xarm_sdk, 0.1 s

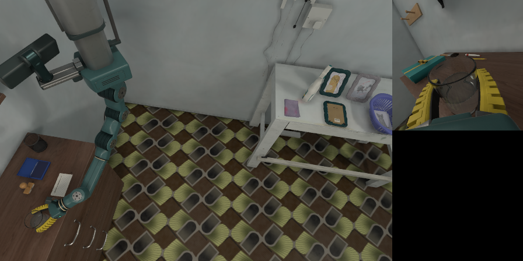R 600 244 92, 98 -4 -17, -4 -100 0, 72. Base. Camera 84 793 1294, -30 -40 -87, -83 55 3
arm.set_servo_cartesian([599.9, 244.4, 92.1, -179.6, -79.9, -2.6])
arm.set_gripper_position(670)
base.move(0.0, 0.0, 0.0)

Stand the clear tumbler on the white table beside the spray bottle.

arm.set_servo_cartesian([580.0, 245.2, 124.1, -179.6, -80.2, -2.9])
arm.set_gripper_position(580)
